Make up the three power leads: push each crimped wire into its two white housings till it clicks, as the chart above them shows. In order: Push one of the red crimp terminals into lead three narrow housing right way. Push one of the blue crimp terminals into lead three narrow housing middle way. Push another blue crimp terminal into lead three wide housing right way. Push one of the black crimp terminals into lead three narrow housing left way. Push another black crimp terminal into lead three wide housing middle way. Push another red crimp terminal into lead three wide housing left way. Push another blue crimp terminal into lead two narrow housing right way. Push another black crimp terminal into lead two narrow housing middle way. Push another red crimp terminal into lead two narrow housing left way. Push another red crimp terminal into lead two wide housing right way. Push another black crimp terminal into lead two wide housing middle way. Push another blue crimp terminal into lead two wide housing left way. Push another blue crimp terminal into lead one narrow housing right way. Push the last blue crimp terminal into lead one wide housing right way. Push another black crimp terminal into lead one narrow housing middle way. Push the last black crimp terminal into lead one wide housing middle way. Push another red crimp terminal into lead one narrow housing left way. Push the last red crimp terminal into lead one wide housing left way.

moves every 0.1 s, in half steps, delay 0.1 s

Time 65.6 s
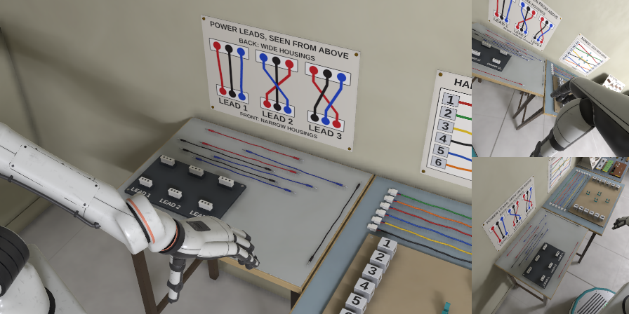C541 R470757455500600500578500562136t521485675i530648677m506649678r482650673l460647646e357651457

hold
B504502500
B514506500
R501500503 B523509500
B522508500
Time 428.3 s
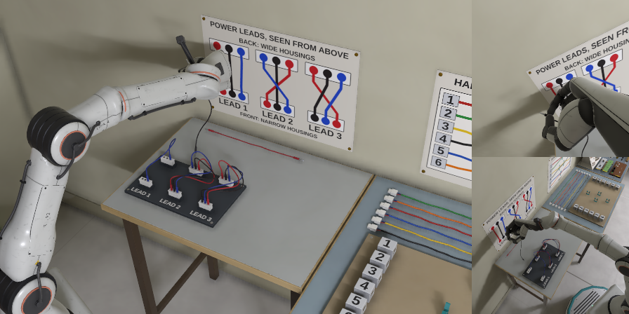C541 R453749635441552562575508565000t525555655i528575657m509564589r486561579l469559572e399694497

R459572429466460463500
R465552449458460465500
R470538461452464467500
R474532470450474467500
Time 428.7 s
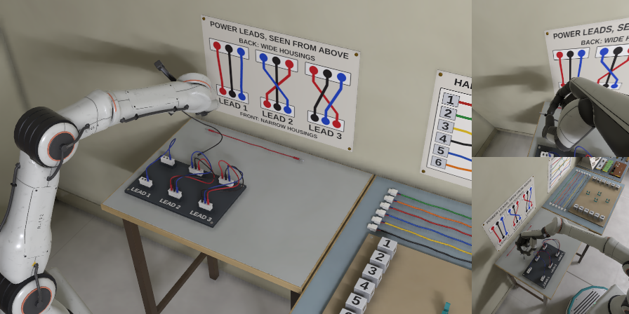C541 R443767617445578531556507582000t525555655i528575657m509564589r486561579l469559572e395692493

R473526475449480465500
R474524477450484463500
R473524479450492459500
R472522481452498455500
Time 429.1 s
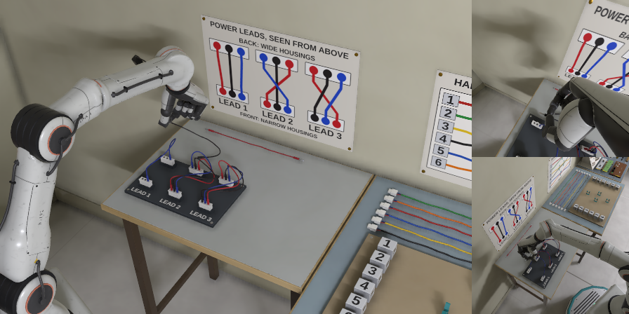C541 R438775610465593492547525584000t525555655i528575657m509564589r486561579l469559572e392693499

R470522480454500452500
R470524480460500446500
R470526480463498441500
R467526480466496436500
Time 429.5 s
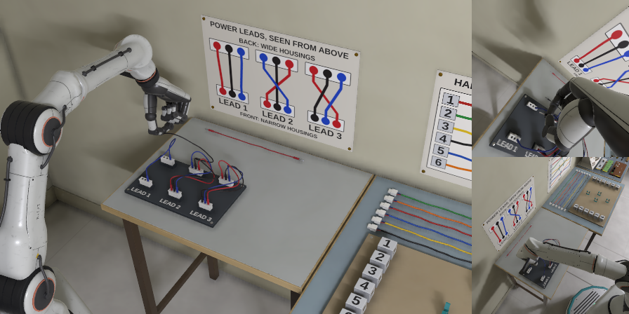C541 R433781604498592461558532574000t525555655i528575657m509564589r486561579l469559572e384694505

R467528478473492432500
R464532474475486429500
R459538471479478427500
R455548466481468426500
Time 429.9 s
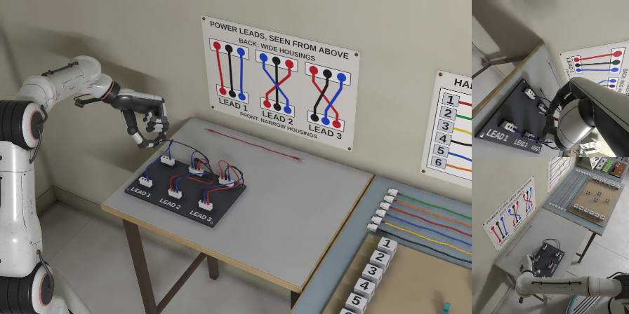C541 R428786598542572445567516573000t525555655i528575657m509564589r486561579l469559572e373695510

R456548464482464436500
R461546465482472459500
R471536471485484482500
R488518486491494495500
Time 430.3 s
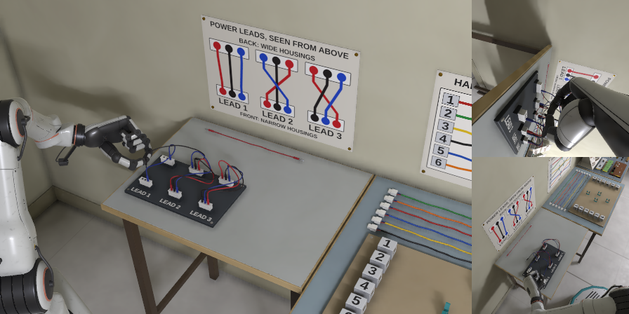C541 R420795591580539454551498586000t525555655i528575657m509564589r486561579l469559572e363698513

hold
Rt502509495i500493497
Rt501506496i499496498
Rt501505497i499498499
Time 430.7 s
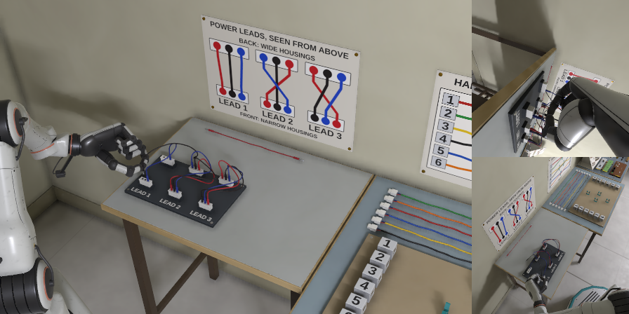C541 R419797590582535455549500587000t525555655i527575657m509564589r486561579l469559572e362698514

hold
hold
hold
hold
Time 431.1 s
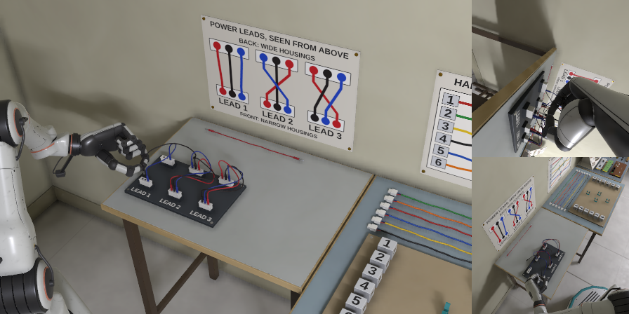C541 R419797590582535454549500587000t525555654i526575657m509564589r486561579l469559572e362698514

R502498497
hold
hold
R501498498
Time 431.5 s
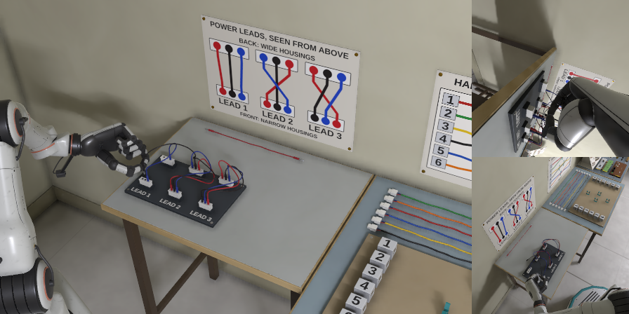C541 R419797590582535454549500587000t525555654i526575657m509564589r486561579l469559572e362698514

hold
hold
R500502496499500495500
R500506493496500491500
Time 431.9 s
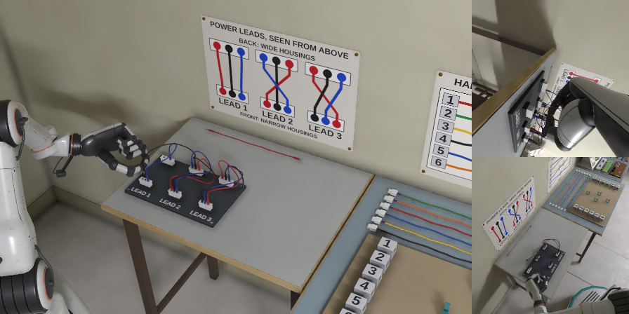C541 R419797590582535454549500587000t525555654i526575657m509564589r486561579l469559572e362698514

R499510490495500492500i501497499
R501508491
R500508493i500498499
R500506496
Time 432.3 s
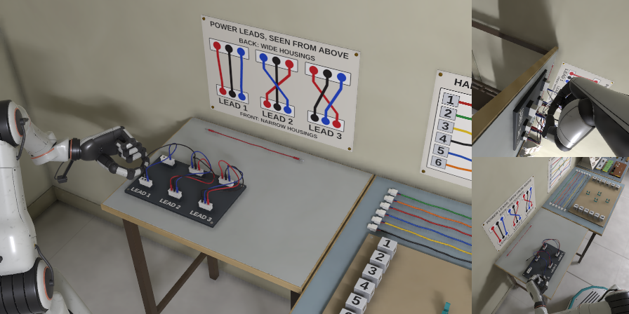C541 R419798588583530454549500587000t525555654i527575657m509564589r486561579l469559572e361700516

R499506497
R501504498
R501504498
R501504498
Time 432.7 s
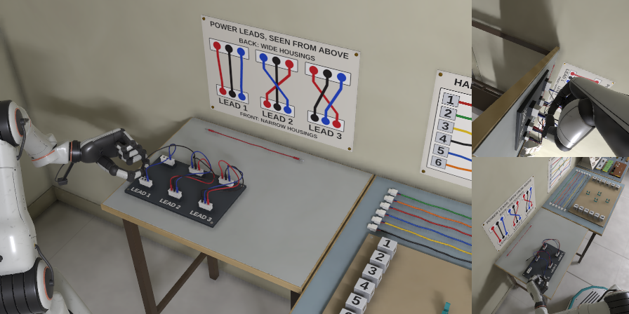C541 R419800588583530454549500587000t525555654i526575657m509564589r486561579l469559572e361700517

hold
R499502497
R499502497
R501504498
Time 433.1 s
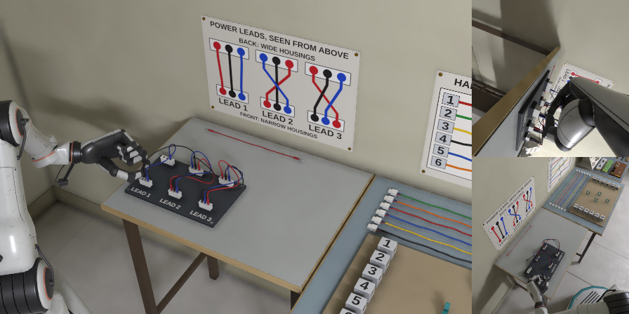C541 R419801588583530454549500587000t525555654i526575657m509564589r486561579l469559572e361701518

R501502498
R501502498i501497499
R499502497
Ri501496498
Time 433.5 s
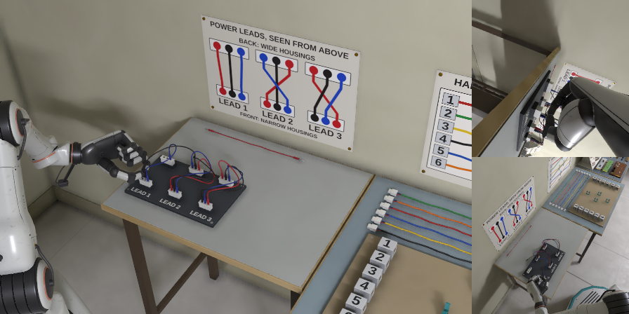C541 R419802588583530454549500587000t525555654i526575657m509564589r486561579l469559572e361701518

R501498498t502506497i501495498
hold
Rt502507497
Rt501507496
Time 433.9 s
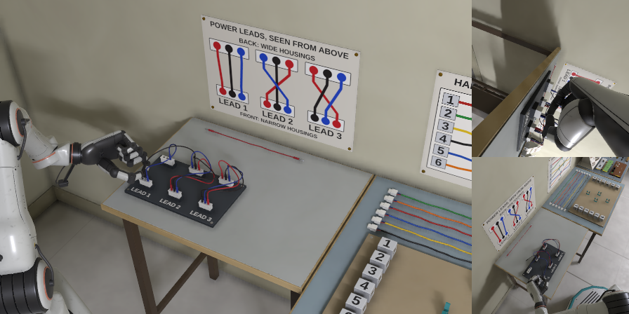C541 R419802588583530454549500587000t525555654i527575657m509564589r486561579l469559572e361701518

hold
hold
R499498497t502508496i501493497m500500501
Rt502511494i501491495
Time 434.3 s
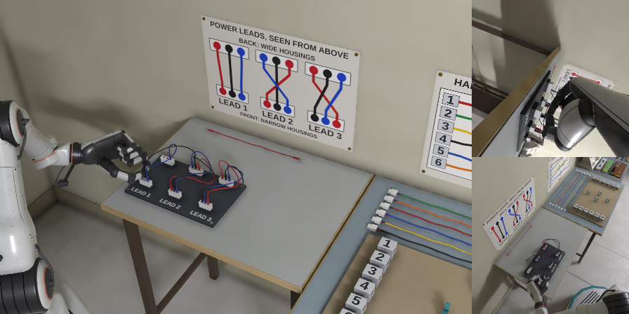C541 R419802588583530454549500587000t525555654i527575657m509564589r486561579l469559572e361701518

R499500497i501490495
R501502498t502512494
hold
Rt503514492i502488493
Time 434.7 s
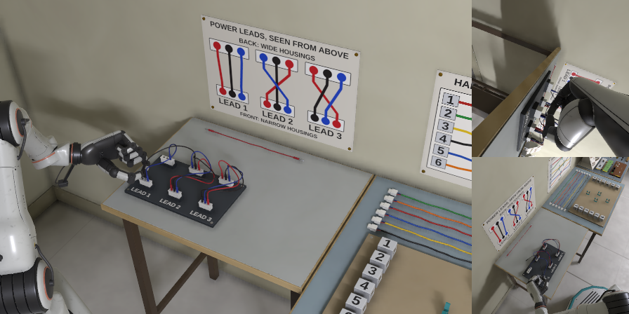C541 R419802588583530454549500587000t524555654i526575657m509564589r486561579l469559572e361701518

R500500496t503516491i503485492
Rt504519489i504483490
R499500497t504521488i504481488
Rt504523486i504479486m500500499
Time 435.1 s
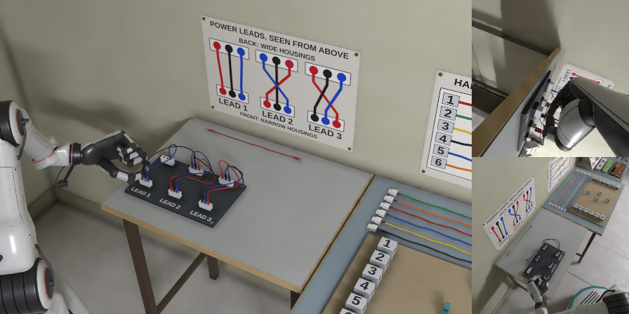C541 R419802588583530454549500587000t524555655i526575657m509564589r486561579l469559572e361701518

Rt505524486i505478486
hold
hold
R501502498503500499500
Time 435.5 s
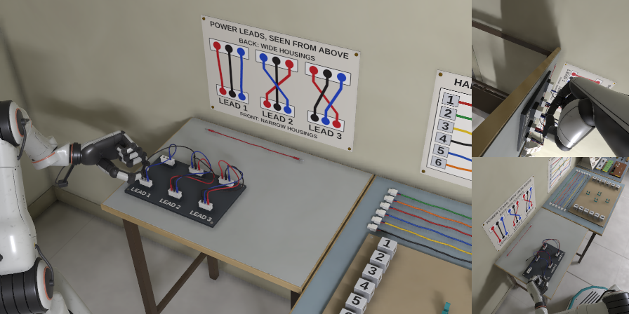C541 R419802588583530454549500587000t524556655i526575658m509564589r486561579l469559572e360701518

R503504499
R502504497504502498500
R500504496
R500504496504500498500
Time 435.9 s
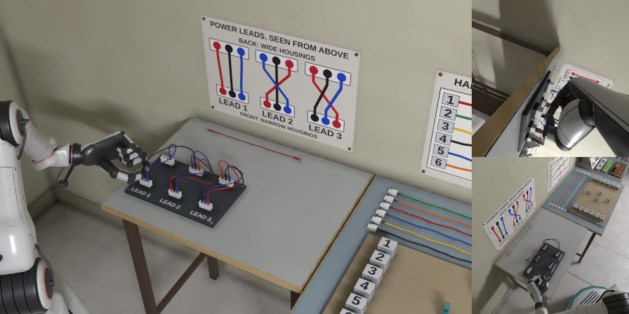C541 R419803588583531454549498587000t524555655i526575658m509564588r486561579l469559572e360702519

R500504493
R501504494501500498500
R502506497501500498500
R504506498
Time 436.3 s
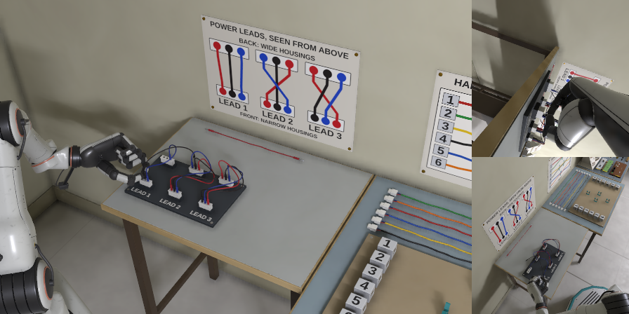C541 R419803588584530454549495587000t525556655i526575658m509564588r486561579l469559572e360702519

R504508498
R503508495
R501508494
R501510491
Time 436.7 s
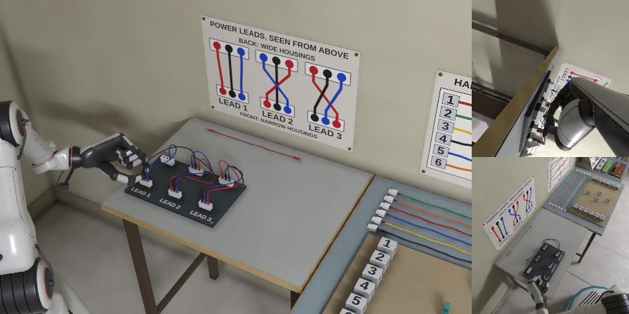C541 R419804588584530455549495587000t524556655i526575658m509564588r486561579l469559572e360702519

hold
R502512492
R503512495
R503512495t504522486i505477484
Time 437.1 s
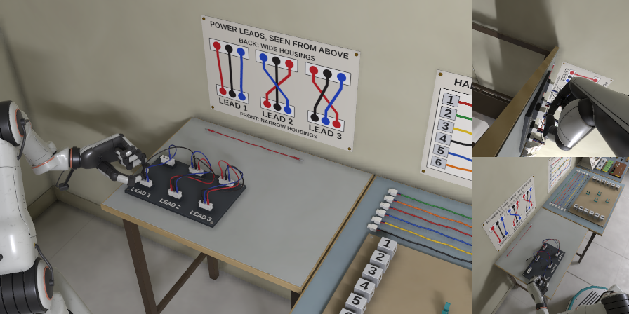C541 R419804588584531455549495587000t524556655i526575658m509564588r486561579l469559572e360702520

R505512496
R503512495
R501510494
R501506491
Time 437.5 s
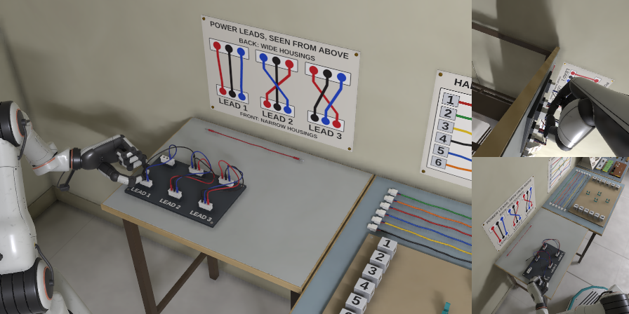C541 R419805588584531455549495587000t523556655i527575658m509564588r486561579l469559572e360703520

R501506491
hold
R501508494
hold
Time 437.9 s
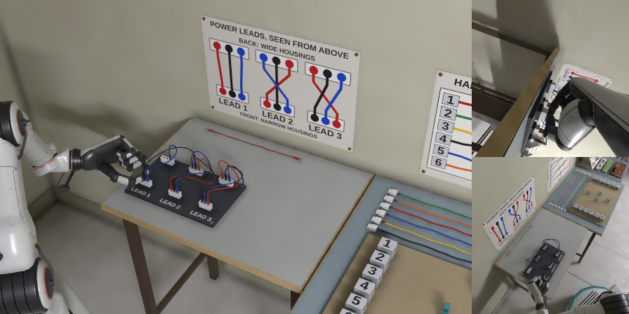C541 R419805588584531455549495587000t523556655i527575658m509564588r486561579l469559572e360703520

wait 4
Rt503512494i502488493
R501506494t500499500i500499500
R501504494i500501500
Rt500498500i500502500
R503500495t500497500i500502500
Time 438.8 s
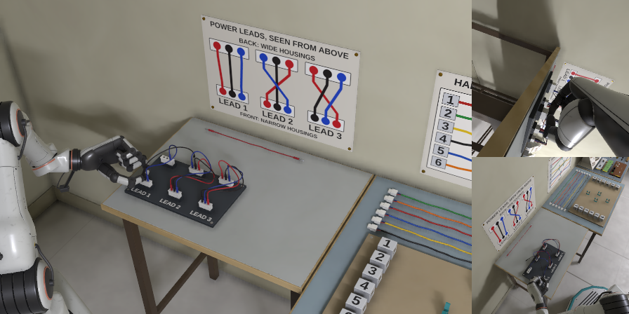C541 R419806587584530455549495587000t522556655i526576658m509564588r486561579l469559572e360703521

R503498495t500496500i500502500
Rt501492500i499510500m500498506r500497504l501498505
R501496498t502494500i499511499m500497510r500496505l500498505
R497496501i499508499m500498512r500498508l501498508
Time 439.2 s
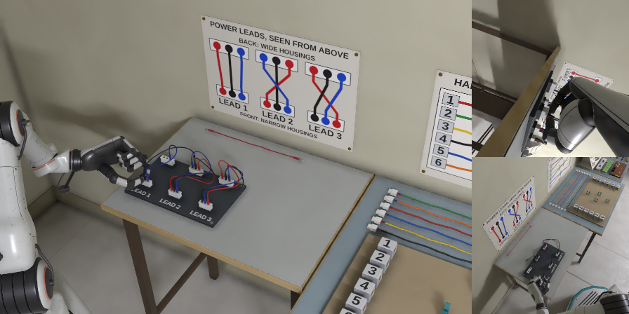C541 R419806587584530454549495587002t523549655i526583657m509563592r486559582l469558575e360703520

R493492503t501500500i500501500m500500509r500499505l501499506
R486484508i500498500m500501506r500500504l500500504
R478472513502502501500r500500503l500500502
R477458523508508502500m499500502r500500503l500500502
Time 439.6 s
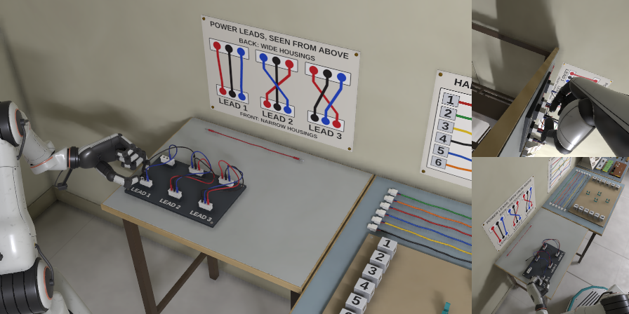C541 R417803589584530454549495587005t524548655i525587657m509562604r486558589l469556581e359703520

R482446534516516508500i500499500r500500503
R494442541525526513500r500500503l501500502
R509446540531532514500m500500501l501499501
R519452539533536515500l501499501
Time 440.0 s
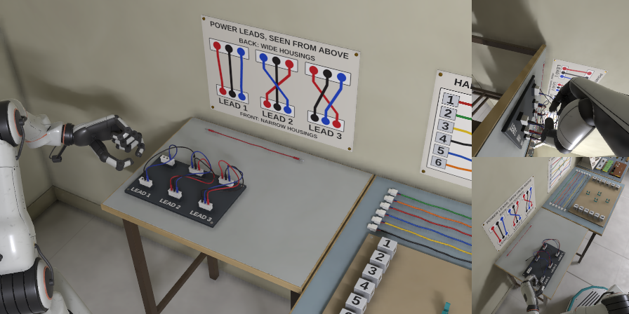C541 R413793596574543448562487577004t524548655i525586657m509561605r486558593l470556584e359702519

R523458535533536515500
R529464534536536514500
R535472530536534514500
R539478528535534516500
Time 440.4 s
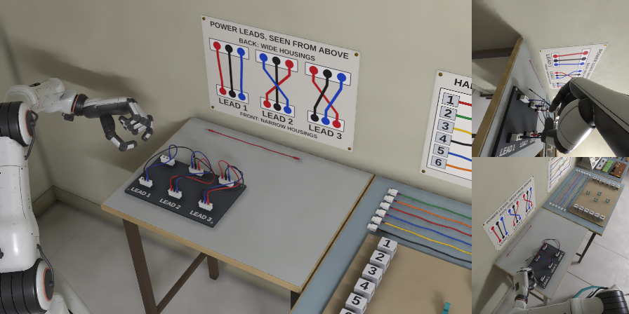C541 R418785604552565445583478552004t524548655i525586657m509561605r486557593l470555585e363705523

R539482524533534515500
R542486523534534513500
R546492521536536514500
R548496517536534514500
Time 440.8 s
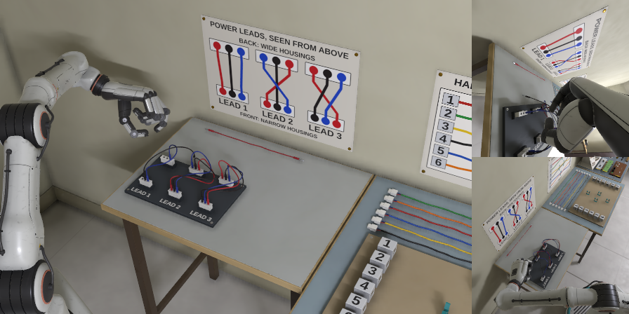C541 R426784610528584453596480521004t524548655i525586657m509561605r486557593l470555585e370709528

R552500515535534516500
R557504511535534516500
R560514505536534514500
R566524500534532513500
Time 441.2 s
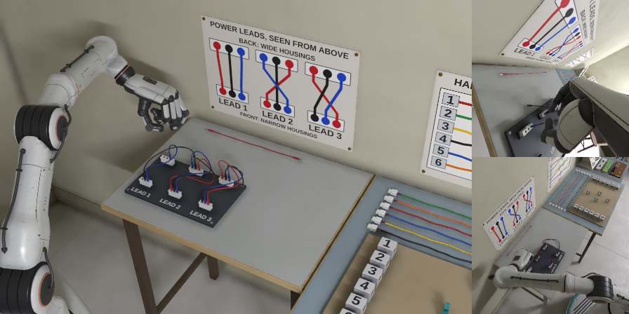C541 R436786615507596472599490490004t524548655i525586657m509561605r486557593l470555585e379713530

R567530493528526512500
R560532489517516506500
R544526489
R524516491
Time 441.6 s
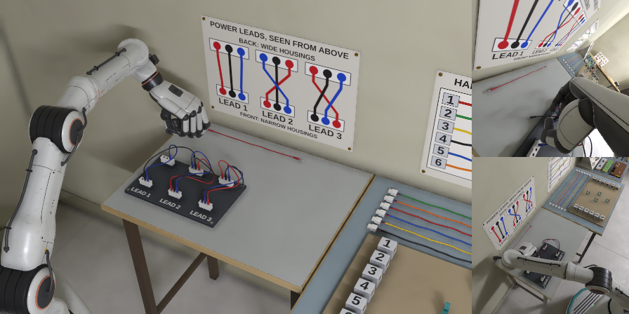C541 R449793615496599488596500473004t524548655i525586657m509561605r486557593l470555585e388714528

hold
R499498497
hold
hold
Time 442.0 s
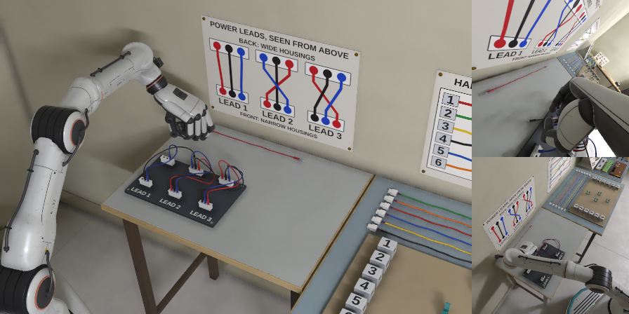C541 R451794614497599488596500473004t524548655i525586657m509561605r486557593l470555585e389714528

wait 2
R501506505492490502500
R501516514482480503500
R500520516479476504500
R499516513480474502500
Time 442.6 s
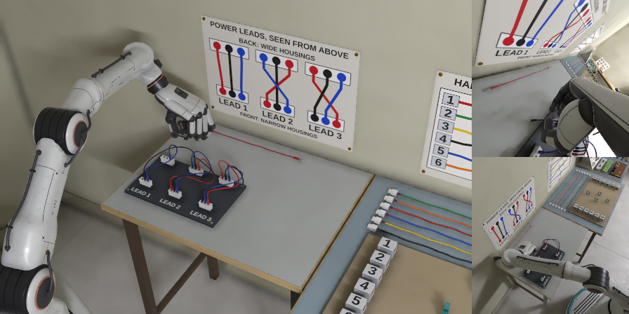C541 R451796616497598481598499481004t524548655i525586657m509561605r486557593l470555585e389718531

R501514510480474502500
R501516510480476502500
R502518508480476502500
R500520507482476503500
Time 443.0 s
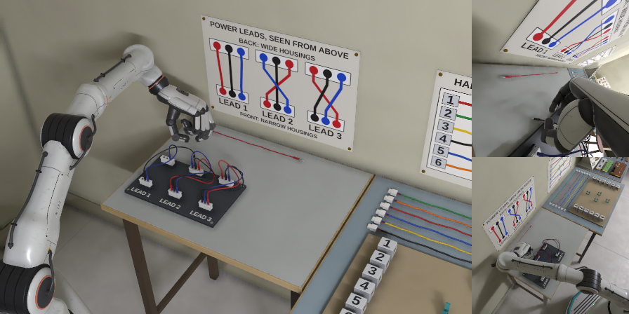C541 R452800618500594465600500500004t524548655i525586657m509561605r486557593l470555585e390726537

R502530501487482502500
R501542494493488500500
R501540487
R502528485500500500500
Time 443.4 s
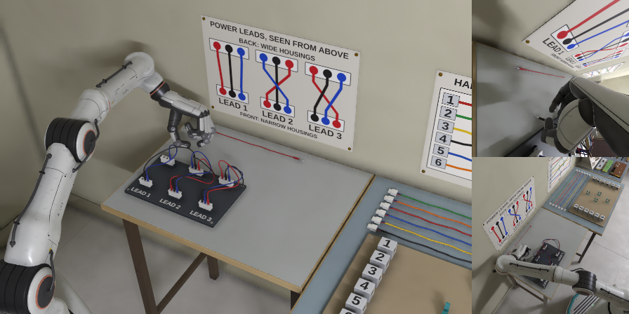C541 R452807618504589455599503514004t524548655i525586657m509561605r486557593l470555585e390730539

R502514489
R500508493
R499502495
R500500496
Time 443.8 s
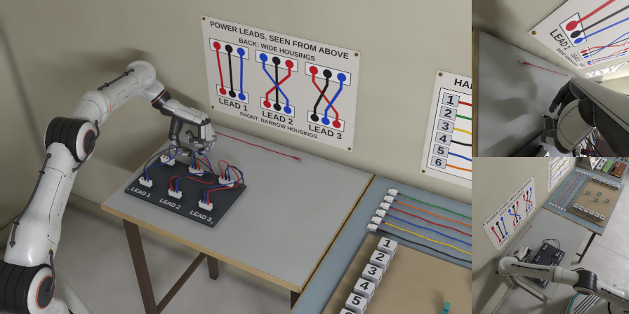C541 R453812616504589454599503514004t524548655i525586657m509561605r486557593l470555585e390729539

hold
R499500497
hold
hold
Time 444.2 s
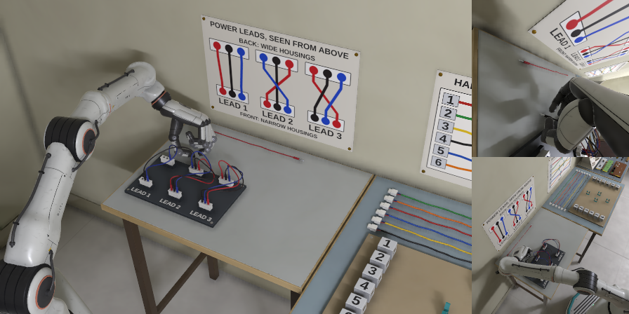C541 R453812616504589455599503514004t524548655i525586657m509561605r486557593l470555585e390729538

hold
Rt500505500i500495500
hold
Ri501494500
Rt500503500i501494500
Rt500503500i501494500
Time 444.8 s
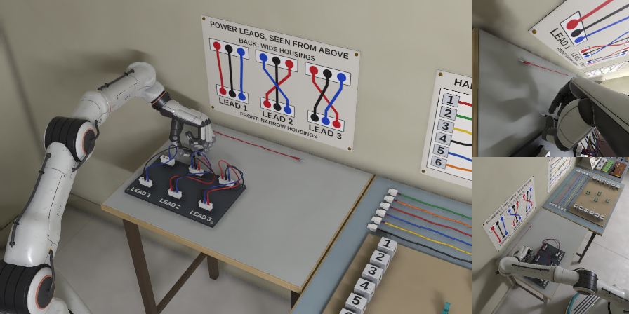C541 R453812616504589455599503514000t524553655i526582657m509561605r486557593l470555585e390729539

Rt500503500i500494500
Rt500504500
Rt500504499
Rt501501499i501497498
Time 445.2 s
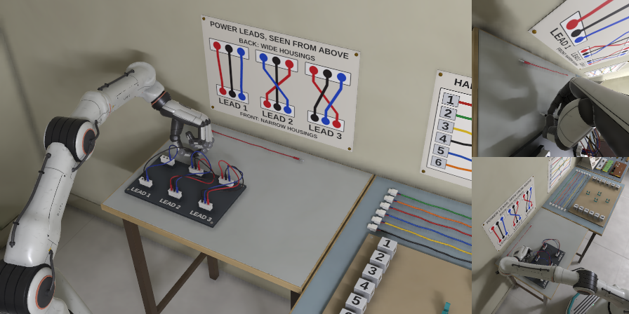C541 R453812616504589455599503514000t524555655i526576658m509561605r486557593l470555585e390729539

Rt501504497i501494496m500501497r500500497l500501497
Rt501507495i502491494m500499495r500500496l501500496
Rm500500495r500500496l501501496
Rm500500495r500500496l501501496
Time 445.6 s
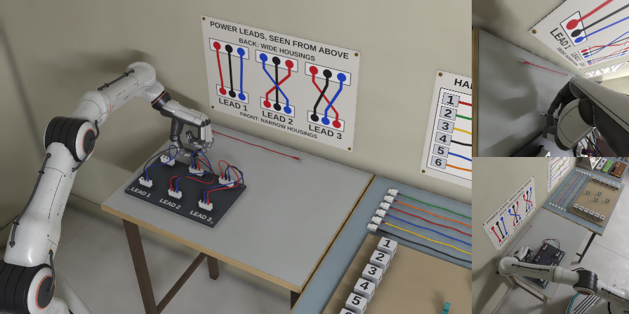C541 R453812616504589455599503514000t524555655i526575657m509562602r486557591l470556582e390729539

R498490496t501509495i502491495m500500495r500500496
R496476495t501510495i502490495m500500496r500501496l500501497
R492458493m500500496r500501496l500501497
R492446490m500500496r499501496l500501497
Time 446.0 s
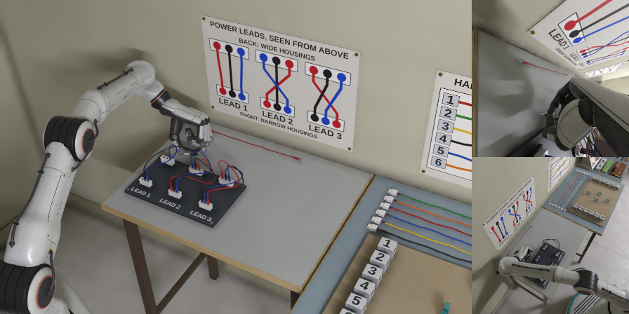C541 R452810616504589455599503514000t525555655i528575657m509561596r486558586l470557578e390728538

R487430487498496499500m500500496r499501496l500501497
R481418484493494496500m500501496l500501497
R477408484488490493500
R475404483482486491500m500502498r500502498
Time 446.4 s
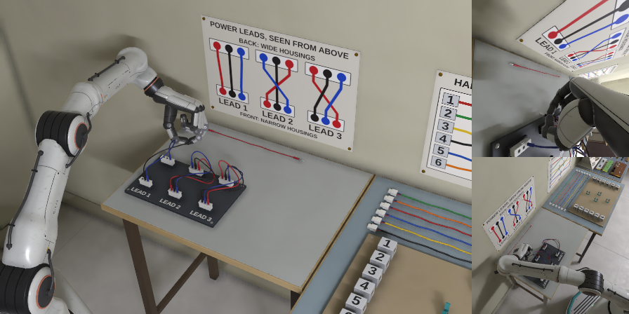C541 R449795613507588453599501516000t525555655i528575657m509562591r486559581l469559574e387721534

R472406485478482489500
R465406488477478488500
R456412495475478487500
R449422504473478486500
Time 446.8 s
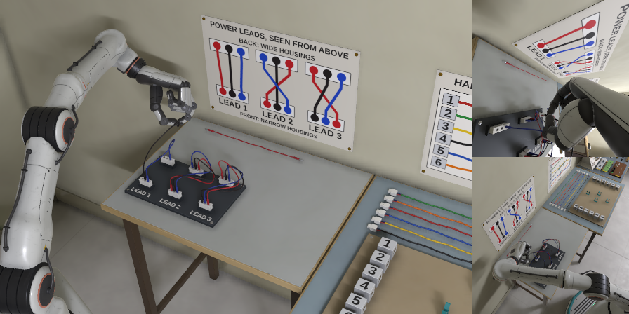C541 R444775611520580444595497530000t525555655i528575657m509564589r486560580l469559573e381715531

R441438516472478488500
R431448526473478486500
R433478530473478486500
R439514531473478486500
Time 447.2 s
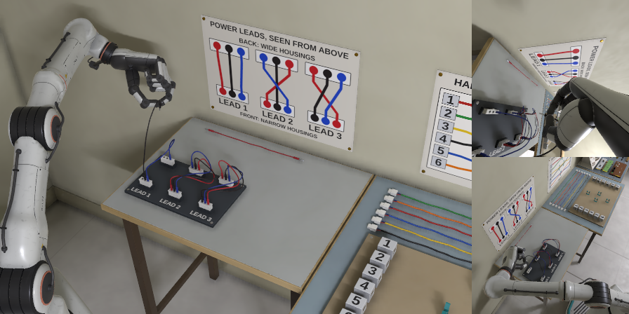C541 R432759614538566435588495546000t525555655i528575657m509564589r486560580l469559572e373716533

R465554519473478486500
R498582499473478486500
R521598485477480488500
R528600480483482490500
